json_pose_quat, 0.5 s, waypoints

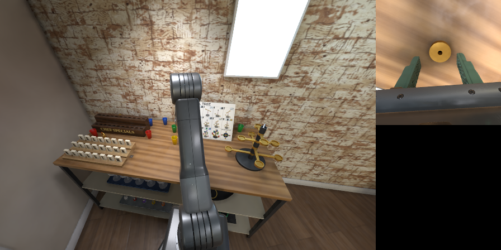R 564 91 835, 0 0 -100, -50 87 0, 58. Base. Head 9 36. Camera -81 14 1487, 80 12 -58, 15 -99 0
{"arm": {"position": [0.564, 0.091, 0.835], "rotation": [0.000, -0.259, 0.966, -0.001], "gripper": 0.058}, "base": [0.000, 0.000, 0.000], "head": [0.149, 0.620]}

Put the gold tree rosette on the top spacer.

{"arm": {"position": [0.565, 0.098, 0.830], "rotation": [0.000, -0.258, 0.966, -0.001]}}
